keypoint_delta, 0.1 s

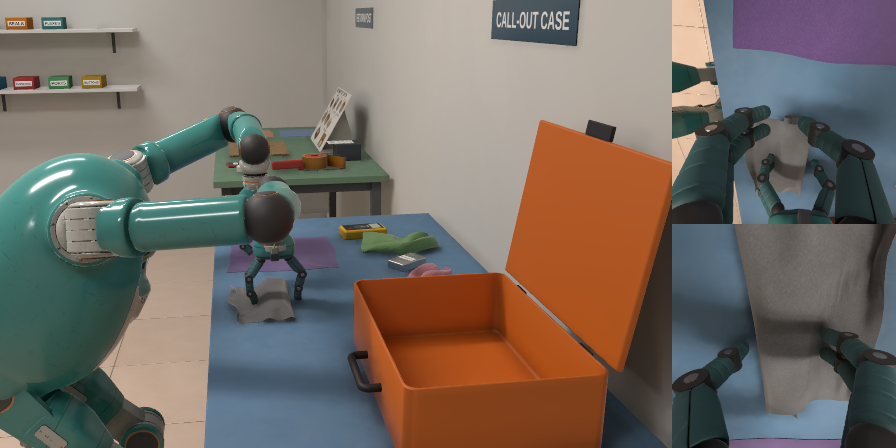R -139 601 1557, 0 100 -1, -99 0 -14, 80, tips 0 -48 146, 12 48 147, -12 48 146. L -188 529 1690, 1 100 0, 99 -1 15, 30, tips 0 24 145, 12 -23 147, -12 -23 147. Base. Camera 1419, 0 27 96, 100 1 0

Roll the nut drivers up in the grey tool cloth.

R500500500496500499504500501t500504500i500496500m500495500 L500500500496500499504500501t500500500i500500500m500500500
